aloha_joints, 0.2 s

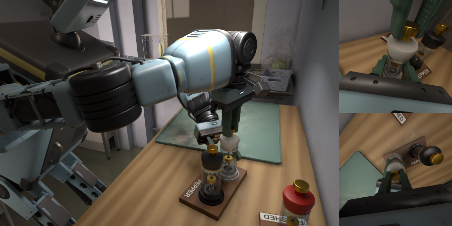R joints 131 13 -89 65 -82 97 -92, 609 -77 983, 0 0 -100, -58 -81 0, 23. L joints 108 24 -92 93 -128 20 29, 609 -79 895, 46 -79 -41, -87 -50 0, 46. Torso joints 360. Base. Camera 579 -619 1272, -22 89 -41, 98 21 -5
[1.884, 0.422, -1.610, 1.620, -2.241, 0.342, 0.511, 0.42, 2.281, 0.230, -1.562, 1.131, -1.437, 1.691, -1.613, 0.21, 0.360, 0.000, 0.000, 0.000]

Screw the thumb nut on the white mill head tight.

[1.885, 0.422, -1.610, 1.621, -2.240, 0.343, 0.511, 0.35, 2.287, 0.229, -1.574, 1.129, -1.427, 1.686, -1.100, 0.13, 0.360, 0.000, 0.000, 0.000]
